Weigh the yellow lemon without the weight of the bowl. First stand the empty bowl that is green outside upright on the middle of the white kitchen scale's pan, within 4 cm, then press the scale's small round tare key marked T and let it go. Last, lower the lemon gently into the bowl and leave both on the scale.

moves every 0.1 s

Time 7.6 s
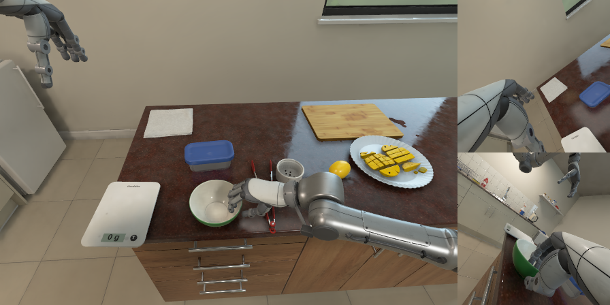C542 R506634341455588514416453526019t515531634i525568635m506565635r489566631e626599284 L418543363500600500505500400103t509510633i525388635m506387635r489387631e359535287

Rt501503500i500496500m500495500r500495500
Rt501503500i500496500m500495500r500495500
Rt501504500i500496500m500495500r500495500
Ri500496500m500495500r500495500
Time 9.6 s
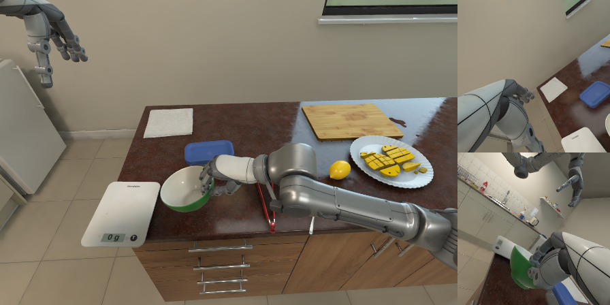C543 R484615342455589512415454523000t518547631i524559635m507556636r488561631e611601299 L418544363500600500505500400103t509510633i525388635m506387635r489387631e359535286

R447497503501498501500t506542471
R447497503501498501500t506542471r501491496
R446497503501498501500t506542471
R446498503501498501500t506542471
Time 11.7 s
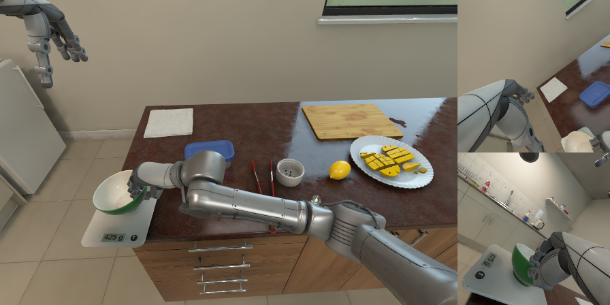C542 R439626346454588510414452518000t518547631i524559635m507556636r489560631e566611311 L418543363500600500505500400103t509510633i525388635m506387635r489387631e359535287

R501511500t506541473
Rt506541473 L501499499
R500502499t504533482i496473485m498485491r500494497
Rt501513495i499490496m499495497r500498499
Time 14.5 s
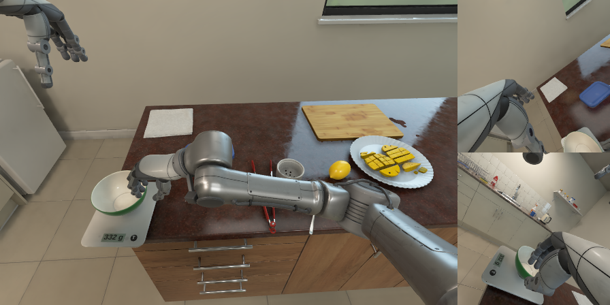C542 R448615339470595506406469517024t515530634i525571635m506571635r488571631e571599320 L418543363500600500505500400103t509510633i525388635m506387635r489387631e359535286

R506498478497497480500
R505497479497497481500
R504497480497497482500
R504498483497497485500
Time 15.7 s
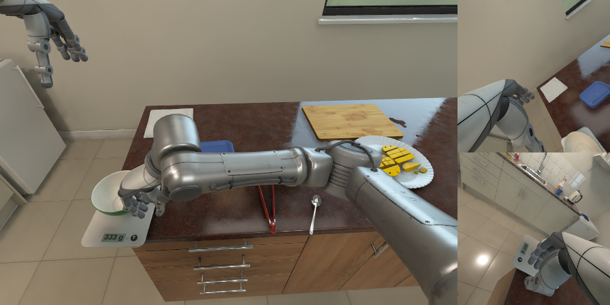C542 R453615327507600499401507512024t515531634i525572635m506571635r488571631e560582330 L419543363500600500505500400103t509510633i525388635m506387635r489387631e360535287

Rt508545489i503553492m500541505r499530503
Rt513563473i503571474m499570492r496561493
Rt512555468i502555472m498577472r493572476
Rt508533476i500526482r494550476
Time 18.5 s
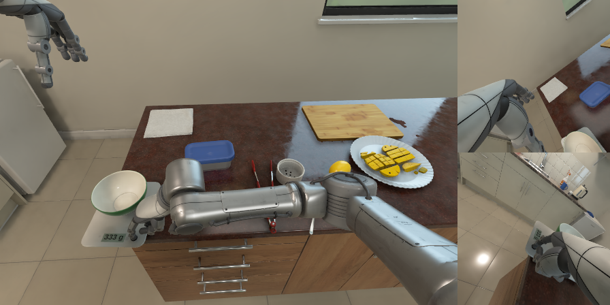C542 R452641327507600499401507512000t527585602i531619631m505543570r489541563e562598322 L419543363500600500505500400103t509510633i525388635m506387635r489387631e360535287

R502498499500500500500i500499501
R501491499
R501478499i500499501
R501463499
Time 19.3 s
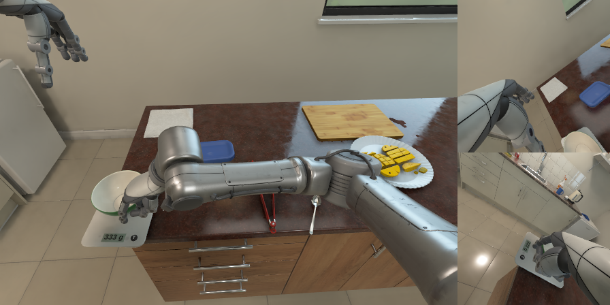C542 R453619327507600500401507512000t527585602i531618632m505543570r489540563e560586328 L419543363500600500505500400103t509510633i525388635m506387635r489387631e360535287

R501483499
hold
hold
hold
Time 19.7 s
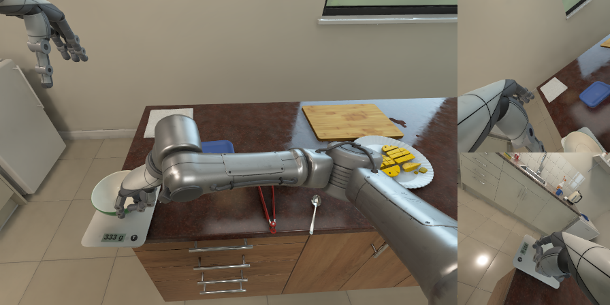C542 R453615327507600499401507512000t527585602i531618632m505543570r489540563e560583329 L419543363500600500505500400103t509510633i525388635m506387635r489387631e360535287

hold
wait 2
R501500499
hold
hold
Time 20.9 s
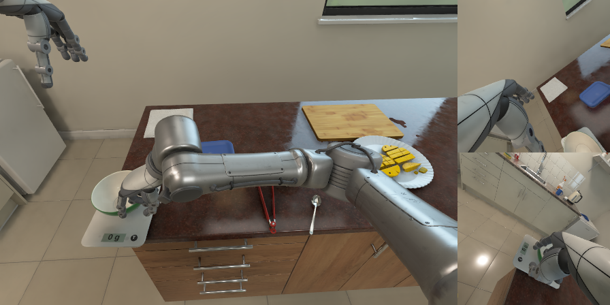C542 R453615327507600499401507512025t517543634i527616633m505552611r489538594e560583329 L419543363500600500505500400103t509510633i525388635m506387635r489387631e360535287

Rt491447500m501559525r500566539
Rm501531503r501547511
Rt499492498m500511499r501522499
Rr500513498
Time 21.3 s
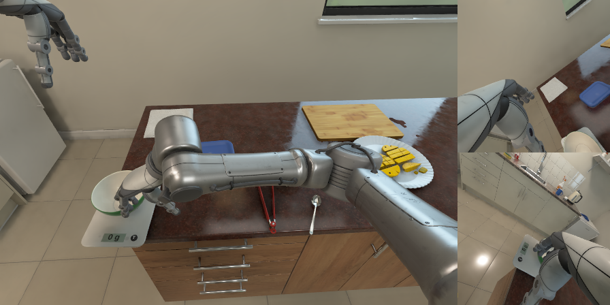C542 R453615327507600499401507512104t509491633i525612635m506611635r489605633e560583329 L419543363500600500505500400103t509510633i525388635m506387635r489387631e360535287

R504499500t500502500i500494500m500496500r500498499
R510499502500502500500t501506500i500491500m500491500r500491499
R520499507500504500500t501509500i500489500m500488500r500489500
R532499512500506501500t502510500i500495500m500495500r500497500
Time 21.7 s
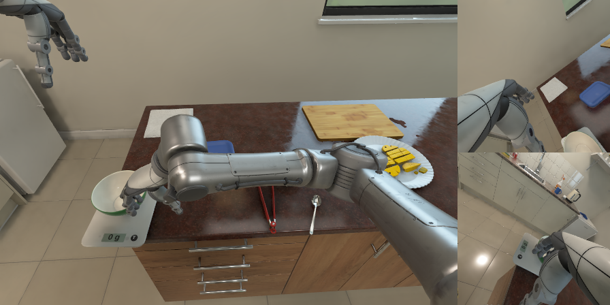C542 R456615328507600499401507515091t510497634i525603635m506604635r489601631e564584329 L419543363500600500505500400103t509510633i525388635m506387635r489387631e360535287

R543499516501507501500t501505500i500495500m500495500r500498500
R550499519501508501500i500498500m500499500
R552498520500509500500t500509501i500492501m500496500
R552499520500509500500t500502500i500499500m500499500
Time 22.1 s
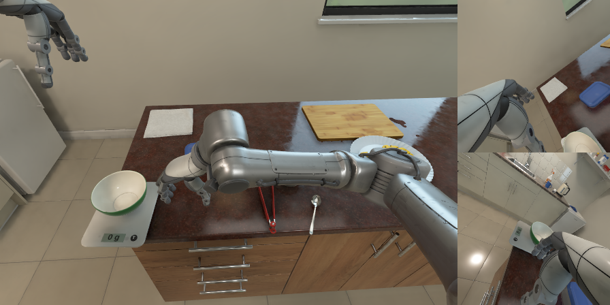C543 R475615336505600499404505526080t511503634i525598635m506600635r489599631e583584325 L418543363500600500505500400103t509510633i525388635m506387635r489387631e359535286

R551499520500509500500t500501500m500498500
R552499520500509500500
R552499520500509500500i500501500
R552499520501509500500
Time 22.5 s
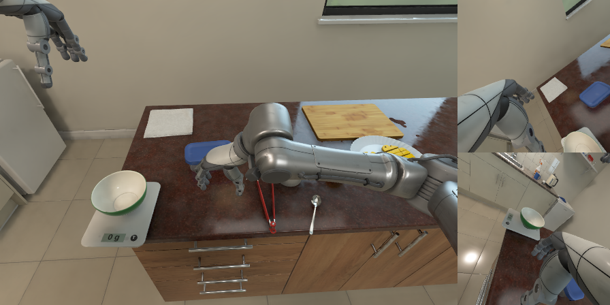C542 R496615345504600499408504538078t511504634i525598635m506598635r489599631e602582318 L418543363500600500505500400103t509510633i525388635m506387635r489387631e359535286

R552500520501509500500
R552499520500509500500
R552499520500509500500
R551499520501509501500
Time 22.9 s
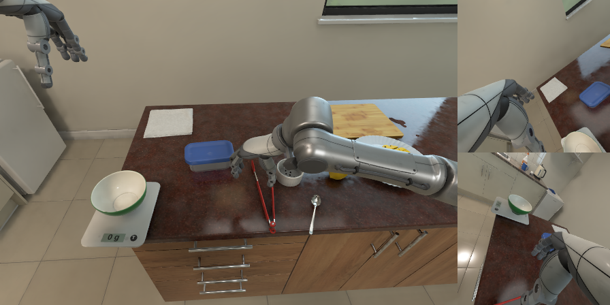C542 R518615354503600499413503550078t511504634i525598635m506598635r489599631e618578308 L418543363500600500505500400103t509510633i525388635m506387635r489387631e359535286

R551499520501509501500
R552499520500509500500
R551499520500509500500
R551499520501510500500
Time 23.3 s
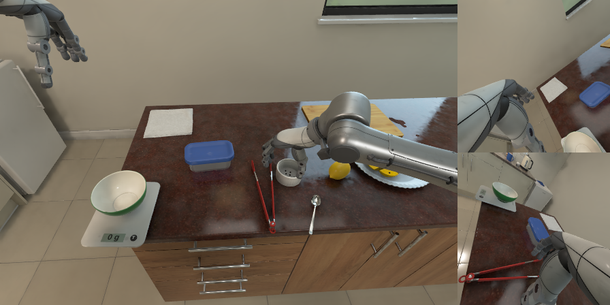C542 R539615362502600499421502561078t511504634i525598635m506598635r489599631e630573297 L418543363500600500505500400103t509510633i525388635m506387635r489387631e359535286

R551499520501510500500
R551499520501509500500
R551502519500509500500
R551503520500509500500
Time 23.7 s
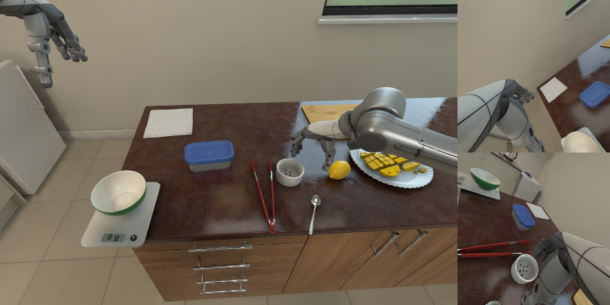C542 R560615371501600499430501571078t511504634i525598635m506598635r489599631e637568289 L418543363500600500505500400103t509510633i525388635m506387635r489387631e359535287

R550506520501509500500
R550508520501508500500
R548511518501507500500
R544511517501506500500
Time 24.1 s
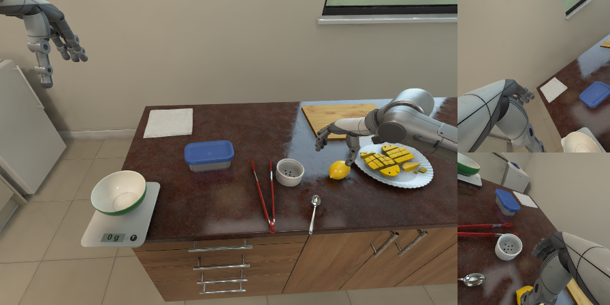C542 R581618380500600500438500579078t511504634i525598635m506598635r489599631e640566284 L418543363500600500505500400103t509510633i525388635m506387635r489387631e359535287

R535510513501505500500e501499498
R523508508
R512504504500502500500
hold
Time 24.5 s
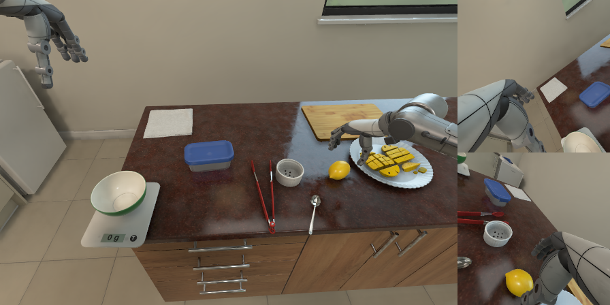C542 R592623384499600500442500582078t511504634i525598635m506598635r489599631e641565283 L418544363500600500505500400103t509510633i525388635m506387635r489387631e359535286

R501499499
hold
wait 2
R499498499
R498498499
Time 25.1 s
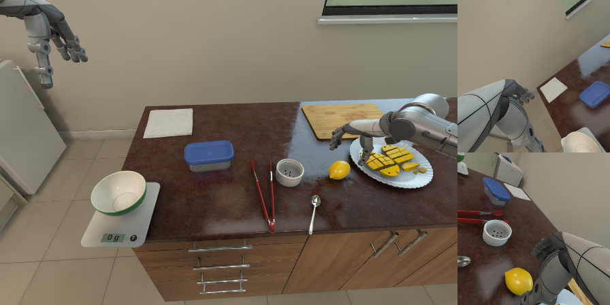C542 R592622384499600500443500582078t511504634i525598635m506598635r489599631e641565283 L418544363500600500505500400103t509510633i525388635m506387635r489387631e359535286

hold
R498499499
R499499499
hold
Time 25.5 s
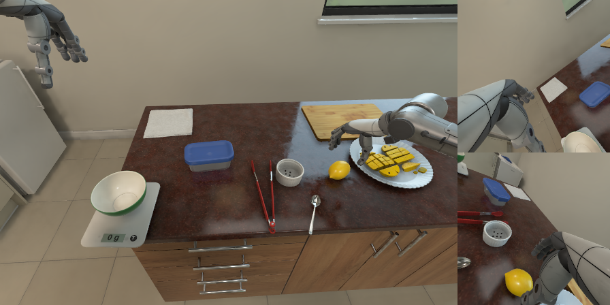C542 R592622384499600500443500582078t511504634i525598635m506598635r489599631e641565283 L418544363500600500505500400103t509510633i525388635m506387635r489387631e359535286

R500500499
R500504499
R500511499
R500522499
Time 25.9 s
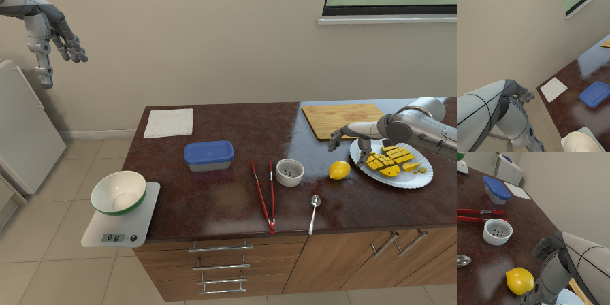C542 R592626384499600500443500582078t511504634i525598635m506598635r489599631e641567283 L418544363500600500505500400103t509510633i525388635m506387635r489387631e359535286

R501530500
R501531500
R500526500t500502500i500498500m500498500r500498500
R500519499t501505500i500494500m500495500r500495500
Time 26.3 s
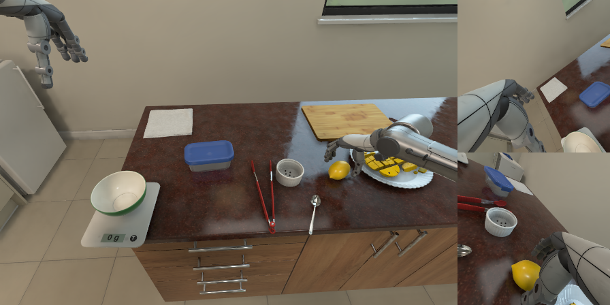C543 R592638385499600500443500582076t511505634i525597635m506597635r489598631e639573283 L418544363500600500505500400103t509510633i525388635m506387635r489387631e359535286

R499514498r500495500
R500507499t501505500i500494500m500495500r500495500
Rt501505500i500495500m500495500r500495500
Ri500495500m500495500r500495500
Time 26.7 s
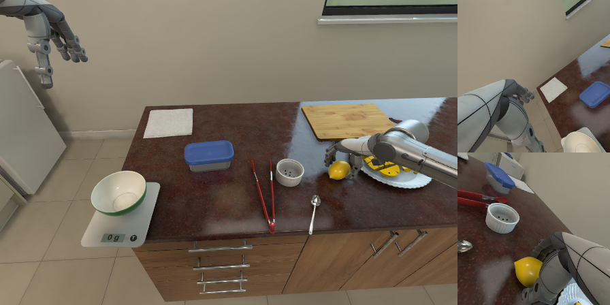C542 R592641385499600500443500582062t512511634i525589635m506590635r489591631e638576283 L418544363500600500505500400103t509510633i525388635m506387635r489387631e359535286

Rt501504500i500495500m500495500r500495500
Rt501504500i500495500m500495500r500495500
Rt501504500i500495500m500495500r500495500
Rt501504500i500495500m500495500r500495500
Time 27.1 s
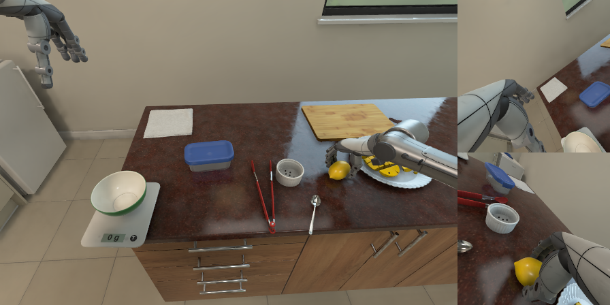C542 R592641385499600500443500582054t513515634i525583635m506586635r489585631e638575283 L418544363500600500505500400103t509510633i525388635m506387635r489387631e359535286

Rt500499500i500495500m500501500r500495500
Rt500503500i500499500m500499500r500495500
Rt501512499i499496499m500497499
Rt502520498i499492499m500494499
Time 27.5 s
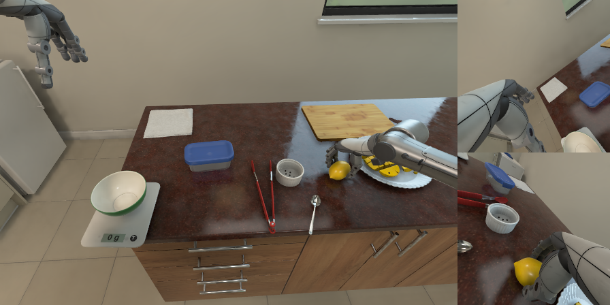C542 R592641385499600500443500582052t513516634i525582635m506585635r489580631e638575283 L418544363500600500505500400103t509510633i525388635m506387635r489387631e359535286

Rt501521497i499490499
R499498498t501521496i499488498m500492498r500497500
R499493498t501520497i499487498
R498484499501499500500t501520496m500491498r500496499
R496469499501498500500t501520497m500492499r500496499
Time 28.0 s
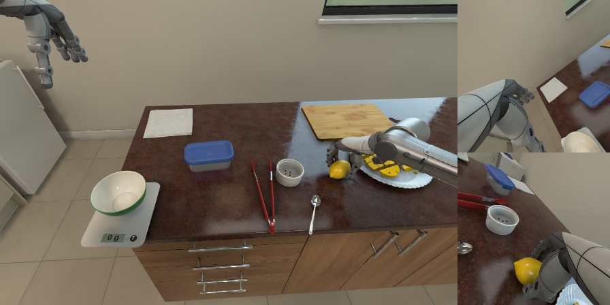C543 R592638385499600500442499582048t513518634i525581635m506584635r489579631e638574283 L418544363500600500505500400103t509510633i525388635m506387635r489387631e359535286

R492457497500497500500t501520496
R484450495500497499500t501521496
R474450494500496500500t501521496
R463459492500495500500t501521496
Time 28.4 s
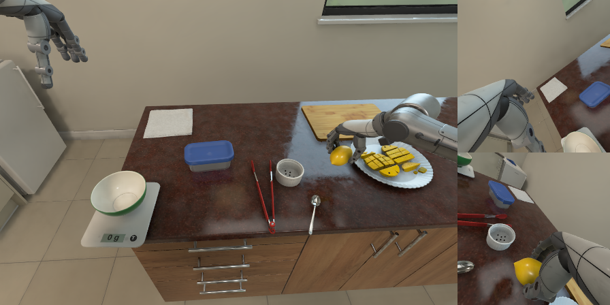C542 R585620383500600501439499579048t513518634i525580635m506583635r489578631e640566284 L418544363500600500505500400103t509510633i525388635m506387635r489387631e359535286

R454470490499494500500t501521496
R447482489499494500500t501521496
R445491489500495500500t501521496e485506522
R444497488500495500500t501521496
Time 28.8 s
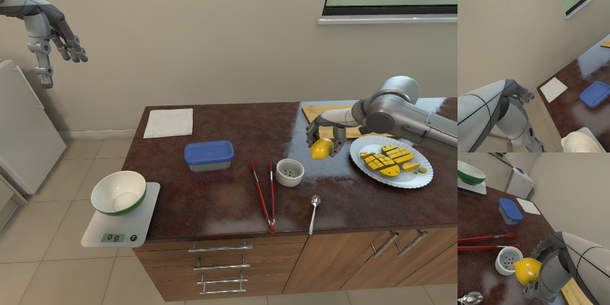C542 R565612379500600500433500574048t513518634i525580635m506583635r489578631e636566291 L418544363500600500505500400103t509510633i525388635m506387635r489387631e359535286

R443498487500495501500t500521496
R443498487500495501500t500521496
R444499488500495501500t500521496
R444499488500495501500t500521496
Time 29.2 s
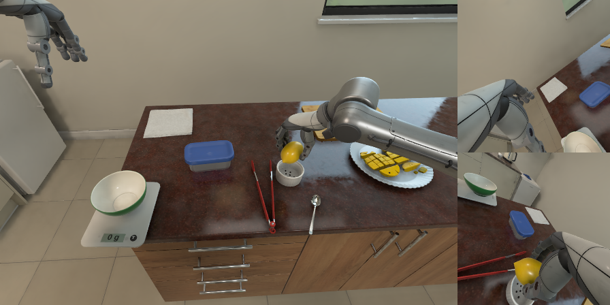C542 R542611375500600500428500569048t513518634i525580635m506583635r489578631e627571301 L418543363500600500505500400103t509510633i525388635m506387635r489387631e359535286

R443499488500495501500t500521496
R444499487500495500500t500521496
R444499487501495500500t500521496
R444498488501495500500t500521496
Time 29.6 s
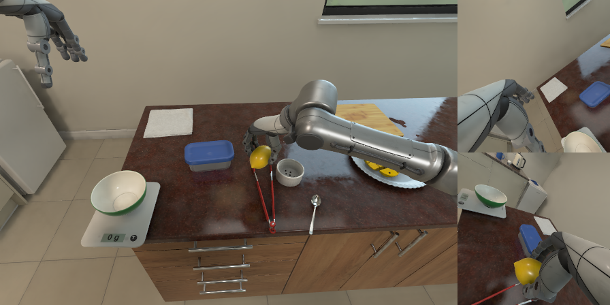C543 R518611370500600500423500564048t513518634i525580635m506583635r489578631e614577311 L418543363500600500505500400103t509510633i525388635m506387635r489387631e359535286

R444498488500495501500t500521496
R445498488500495501500t500521496
R445499488500495501500t500521496
R445499487500495500500t500521496
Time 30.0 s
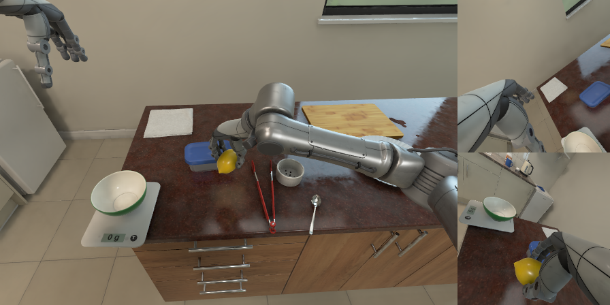C543 R495611366500600500418500558048t513518634i525580635m506583635r489578631e597581321 L418543363500600500505500400103t509510633i525388635m506387635r489387631e359535286

R445498488501495500500t500521496
R445498487501495500500t500521496
R445499487500495501500t500521496
R445498488500495501500t499521496
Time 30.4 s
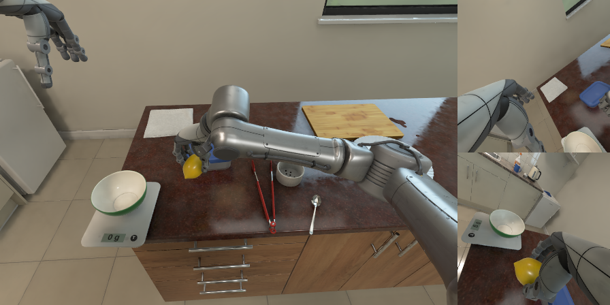C543 R472611361500600500415500552048t513518634i525580635m506583635r489578631e577582328 L418543363500600500505500400103t509510633i525388635m506387635r489387631e360535286

R445498488501495501500t499521496r500498500
R446498488501495501500t499521496
R446499488501495501500t499521496e450494504
R446499488501495501500t499521496r500497500e449492502
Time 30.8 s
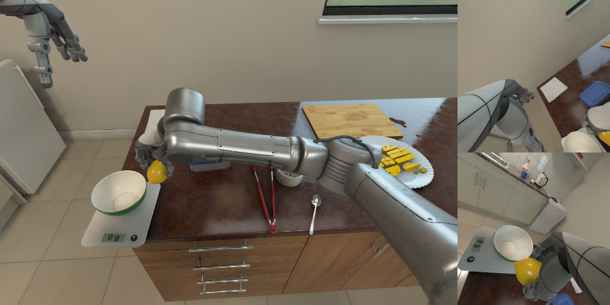C543 R448611356500600500411500545048t513518634i525580635m506583635r489579631e556580330 L418544363500600500505500400103t509510633i525388635m506387635r489387631e360535286

R446500488500495501500t499521496e449492499
R450504488500495501500t499521496
R456508490501496501500t499521496r500496499
R469509493501497501500t499521496
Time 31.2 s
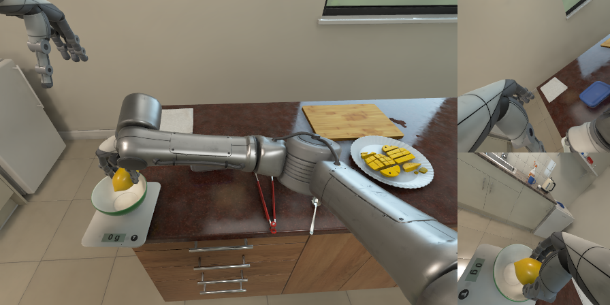C543 R427613352500600500408500539048t513518634i525580635m506583635r489578632e537578329 L419544363500600500505500400103t509510633i525388635m506387635r489387631e360535287

R483508496501498501500t499521496
R494505498t499521496
Rt499521496
Rt499521496
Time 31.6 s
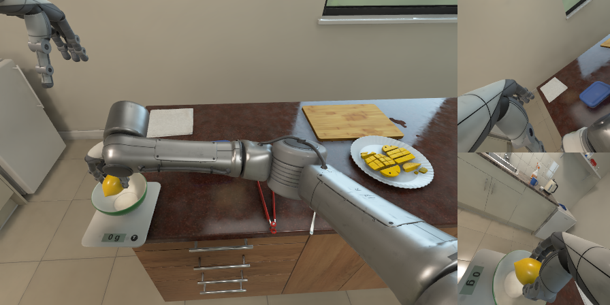C543 R422616351500600500407500537048t513517634i525580635m506583635r489578631e532579328 L419543363500600500505500400103t509510633i525388635m506387635r489387631e360535287

Rt499521496
Rt498521496
Rt498521496
R503498499t498521496
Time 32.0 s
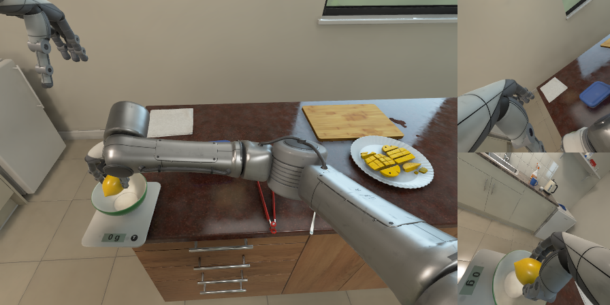C543 R422616351500600500407499538048t513517634i525580635m506583635r489578631e532579328 L419543363500600500505500400103t509510633i525388635m506387635r489387631e360535287

Rt498521496
Rt498521496
Rt498521496
Rt498521496
Rt498521496
R502501499t498521496
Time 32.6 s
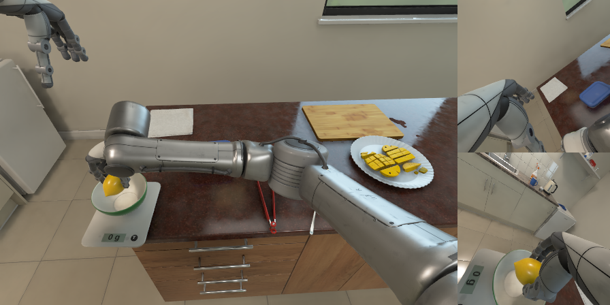C543 R422616351500600500407499538048t513517634i525580635m506583635r489578631e533579328 L419543363500600500505500400103t509510633i525388635m506387635r489387631e360535287

R502506499t498521496
R501514499t498521496
R501522499t498521496
R501527499t498521496
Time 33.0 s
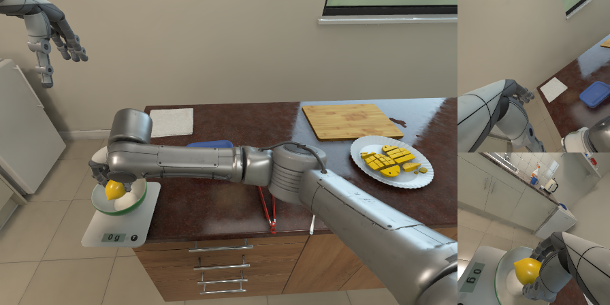C543 R422622351500600500407500538048t513517634i525580635m506583635r489578631e533582326 L419543363500600500505500400103t509510633i525388635m506387635r489387631e360535287

R501527499500500500500t498521496
R501521499t498521496
R501514498t497521496
R501508499t497521496
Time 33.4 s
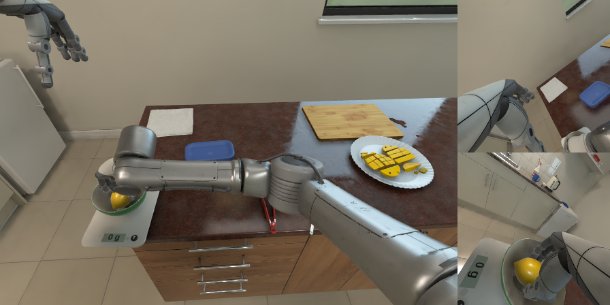C543 R422632351500600500407500538048t513517634i525580635m506583635r489578631e533587324 L419543363500600500505500400103t509510633i525388635m506387635r489387631e360535287

R502506499t497521496
R502504499t497521496
Rt497521496
R501500499t498511498i500495499m500497499r500499500
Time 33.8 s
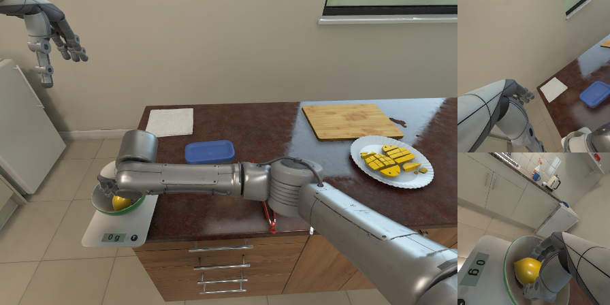C543 R422634351500600500407500538048t513517634i525580635m506583635r489578631e533588323 L419543363500600500505500400103t509510633i525388635m506387635r489387631e360535287

Rt500501500i500499500m500499500r500499500
Rt500499500i500501500m500501500r500501500
hold
Rt500501500i500501500m500501500r500502500
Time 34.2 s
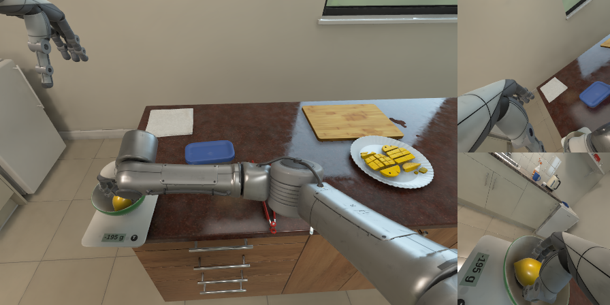C542 R422634352500600500407500538052t513515634i525582636m506584636r489579632e533588323 L419543363500600500505500400103t509510633i525388635m506387635r489387631e360535287

Rt500500499i500501500m500501500
Rt499497500i500505500m500505500r500506500
Rt499496500i500508500m500506500r500509500
Rt500497500i500506500m500504500
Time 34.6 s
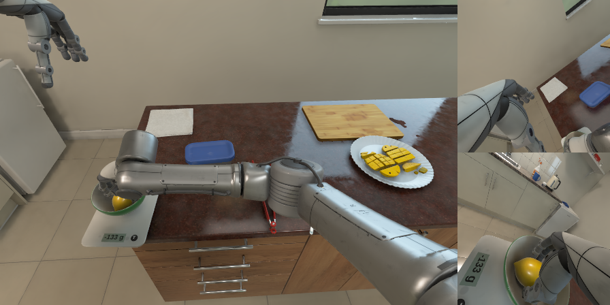C543 R422634351500600500407500538059t512512634i525586636m506589636r489585632e533588323 L419543363500600500505500400103t509510633i525388635m506387635r489387631e360535287

R501497499t500501500m500501500
R501491499m500499500
R501482499t500498500i500503500m500502500r500504500
R501471498t499494500i500506500m500506500r500507500
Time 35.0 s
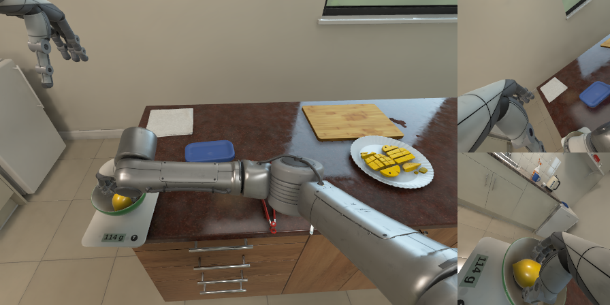C543 R422631351500600500407500538062t512512634i525590636m506590636r489590632e533587324 L419543363500600500505500400103t509510633i525388635m506387635r489387631e360535287

R502461498i500506500r500507500
R502451499t499496500e499472511
R504448498e500469512
R509449495
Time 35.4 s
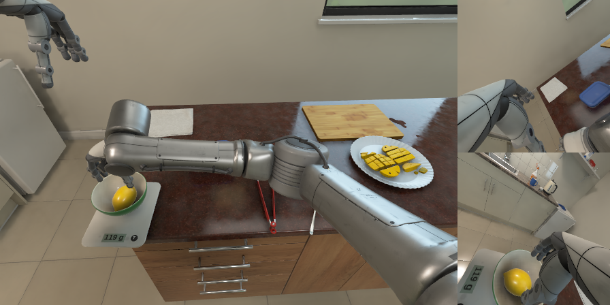C543 R423613351500600500407499538073t511506634i525595636m506596636r489596632e533577328 L419544363500600500505500400103t509510633i525388635m506387635r489387631e360535287

R512457494
R511470495
R508483497
R504493498
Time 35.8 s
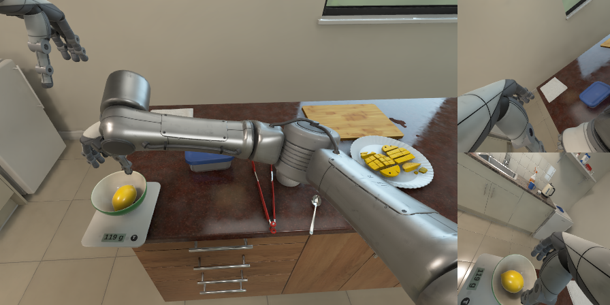C542 R427600350499600500407499538073t511506634i525596636m506596636r489596632e536571331 L419543363500600500505500400103t509510633i525388635m506387635r489387631e360535287

R502497498
hold
hold
hold
